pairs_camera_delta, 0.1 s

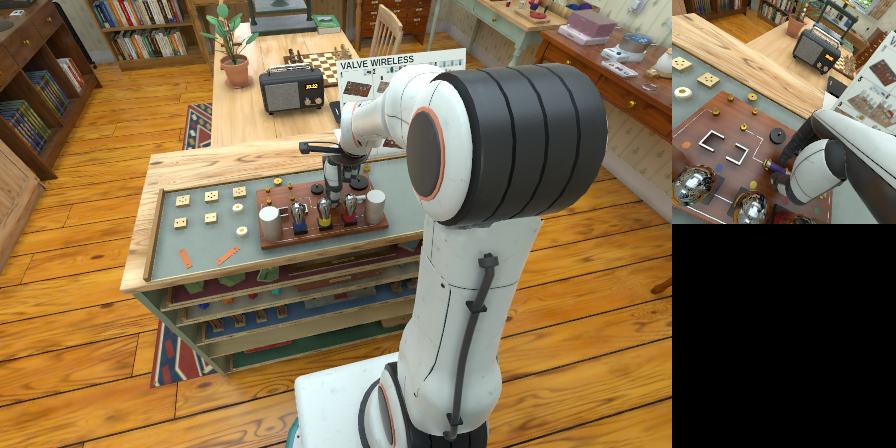R -12 -71 859, -8 79 61, -18 -62 77, 6, tips 22 45 176, 23 82 178, 9 64 89, -14 61 79, -31 59 72. Base. Camera 673, 0 -63 -77

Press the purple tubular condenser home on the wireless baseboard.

position x=+0 y=-1 z=-3 rotation rx=+0.1 ry=+0.0 rz=-0.1 grip=+1 thumb thumb_x=+0 thumb_y=+3 thumb_z=+0 index index_x=-1 index_y=+6 index_z=+1 middle middle_x=+0 middle_y=+0 middle_z=+1 ring ring_x=+1 ring_y=+0 ring_z=+0 little little_x=-1 little_y=+0 little_z=+0 | base forward=+0 left=+0 turn_left=+0.0
